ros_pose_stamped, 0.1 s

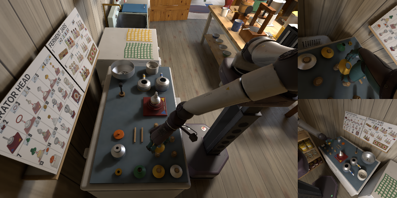R 484 294 95, 2 1 -100, 88 48 2, 55, tips 15 10 125, 24 81 125, 7 80 125, -10 40 64, -22 39 58. Base. Camera 562 585 801, -4 -64 -77, -100 1 4
pose: {position: {x: 0.4836, y: 0.2937, z: 0.0951}, orientation: {x: 0.509, y: 0.861, z: 0.007, w: 0.006}}
gripper: {position: 0.0550}
thumb: {thumb_x: 0.0147, thumb_y: 0.0104, thumb_z: 0.1247}
index: {index_x: 0.0235, index_y: 0.0806, index_z: 0.1253}
middle: {middle_x: 0.0066, middle_y: 0.0801, middle_z: 0.1254}
ring: {ring_x: -0.0100, ring_y: 0.0400, ring_z: 0.0643}
little: {little_x: -0.0217, little_y: 0.0388, little_z: 0.0583}
base: {forward: 0.0000, left: 0.0000, turn_left: 0.000}

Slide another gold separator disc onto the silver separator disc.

pose: {position: {x: 0.4839, y: 0.2464, z: 0.1422}, orientation: {x: 0.509, y: 0.861, z: 0.006, w: 0.004}}
gripper: {position: 0.0521}
thumb: {thumb_x: 0.0147, thumb_y: 0.0115, thumb_z: 0.1246}
index: {index_x: 0.0236, index_y: 0.0803, index_z: 0.1252}
middle: {middle_x: 0.0066, middle_y: 0.0792, middle_z: 0.1251}
ring: {ring_x: -0.0101, ring_y: 0.0401, ring_z: 0.0642}
little: {little_x: -0.0215, little_y: 0.0389, little_z: 0.0586}
base: {forward: -0.0001, left: 0.0001, turn_left: 0.000}
